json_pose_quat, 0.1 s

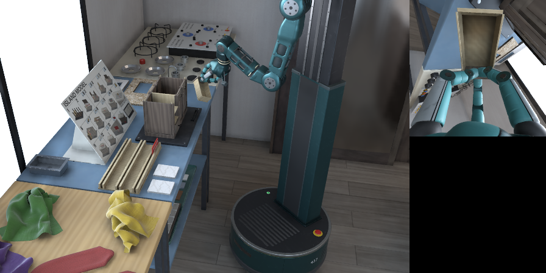R 249 -382 135, 34 -63 -70, 65 -38 66, 0, tips 0 -6 148, 5 3 151, -11 7 152. Base. Camera 1410 1294 1120, -48 -69 -54, -82 57 1
{"arm": {"position": [0.249, -0.382, 0.135], "rotation": [0.387, 0.831, 0.399, 0.018], "gripper": 0.000, "thumb": [0.000, -0.006, 0.148], "index": [0.005, 0.003, 0.151], "middle": [-0.011, 0.007, 0.152]}, "base": [0.000, 0.000, 0.000]}

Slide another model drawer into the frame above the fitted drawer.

{"arm": {"position": [0.255, -0.376, 0.138], "rotation": [0.405, 0.852, 0.332, 0.027], "gripper": 0.034, "thumb": [0.000, 0.014, 0.134], "index": [-0.027, -0.016, 0.119], "middle": [0.026, -0.015, 0.118]}}
